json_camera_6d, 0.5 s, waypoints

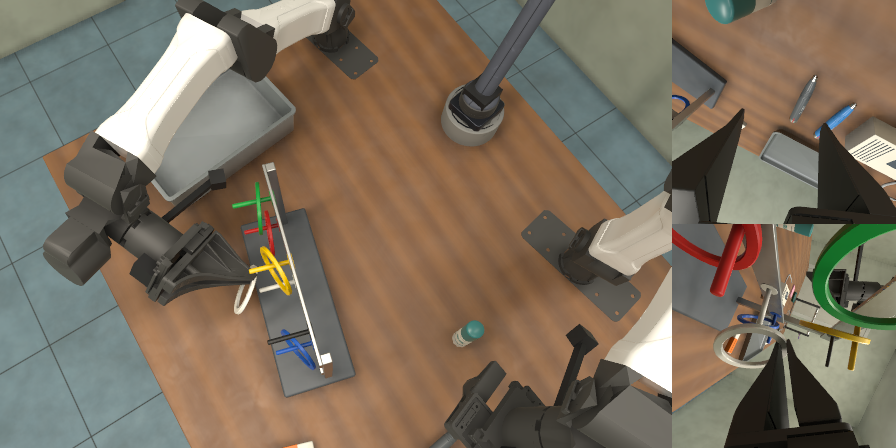R -118 67 719, 79 61 6, 46 -53 -71, 7. L 194 230 681, -39 32 86, 64 77 1, 75. Camera 845, 1 -34 -94
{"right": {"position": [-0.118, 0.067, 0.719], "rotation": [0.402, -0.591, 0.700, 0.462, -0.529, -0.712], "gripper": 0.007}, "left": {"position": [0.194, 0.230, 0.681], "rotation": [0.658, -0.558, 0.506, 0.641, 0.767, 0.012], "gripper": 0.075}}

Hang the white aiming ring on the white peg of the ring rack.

{"right": {"position": [-0.101, 0.069, 0.720], "rotation": [0.395, -0.592, 0.703, 0.461, -0.535, -0.708], "gripper": 0.000}, "left": {"position": [0.194, 0.230, 0.681], "rotation": [0.658, -0.558, 0.506, 0.641, 0.767, 0.012], "gripper": 0.075}}
